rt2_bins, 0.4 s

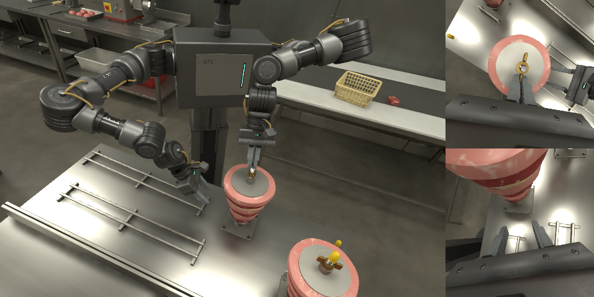R 473 -110 149, 15 55 -82, 96 -27 0, 50. L 487 30 295, 31 -7 -95, -22 -98 0, 5. Base. Camera 1002 -220 841, -72 21 -66, 20 98 9

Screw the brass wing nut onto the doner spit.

0 128 128 128 128 128 128 139 128 130 121 128 128 114 255 128 128 128
